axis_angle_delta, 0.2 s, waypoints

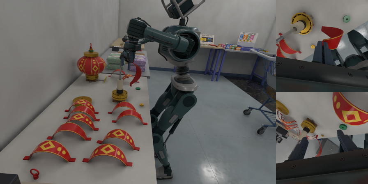R 405 -214 922, -3 74 -67, -61 -55 -57, 76. L 348 37 1040, 0 0 -100, -76 -65 0, 2. Base. Camera 331 1190 1319, -3 -91 -41, -100 0 8

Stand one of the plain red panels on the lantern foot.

right position: -0.9 -0.5 -0.6; rotation: -0.62 -0.52 0.59 18.0
left position: -0.8 2.4 -0.2; rotation: 0.02 0.04 -1.00 8.1; gripper: 0.0
base: 0.0 0.0 0.0
